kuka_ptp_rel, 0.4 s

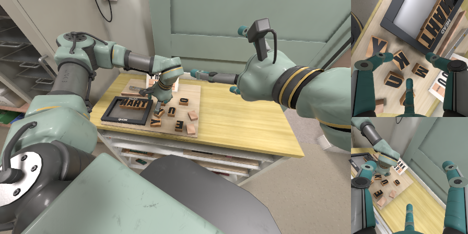R joints 115 28 -89 142 57 -71 -159, 413 81 379, 60 74 -29, 78 -63 0, 142, tips 0 -82 147, 71 41 147, -71 41 147. L joints 100 51 -109 116 -143 120 109, 449 351 91, 3 40 -92, 6 92 40, 77, tips 0 46 147, 40 -23 146, -41 -23 146. Torso joints 316. Base. Camera 92 39 546, 55 32 -77, 50 -87 0

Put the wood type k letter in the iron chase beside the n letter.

R: PTP_REL {A1 -0.02, A2 0.01, A3 -0.01, A4 -0.07, A5 -0.01, A6 0.08, A7 -0.08}
L: PTP_REL {A1 -2.41, A2 0.41, A3 -0.18, A4 -0.99, A5 -1.15, A6 -2.10, A7 0.59}
L: GRIP(66.5)
L: SET_thumb({thumb_x 0.0, thumb_y -6.7, thumb_z -1.0})
L: SET_index({index_x -7.3, index_y 4.3, index_z -1.0})
L: SET_middle({middle_x 7.2, middle_y 4.2, middle_z -1.0})
